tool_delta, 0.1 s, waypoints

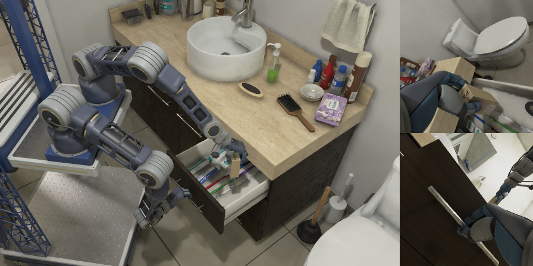R -59 1261 886, 61 64 46, 52 -77 38, 0, tips 13 35 103, 17 41 105, 4 37 103, -10 41 102. L 139 1055 900, 0 100 0, -100 0 -10, 31, tips 13 -15 105, 18 -59 106, 3 -60 105, -11 -59 103. Camera 1325, 0 71 71, 100 0 0

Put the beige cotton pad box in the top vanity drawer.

R500501498500500500500t506532480i497479488m501493495r501498500 L510494610500500500486t500490498i500506499m500502499r500502499
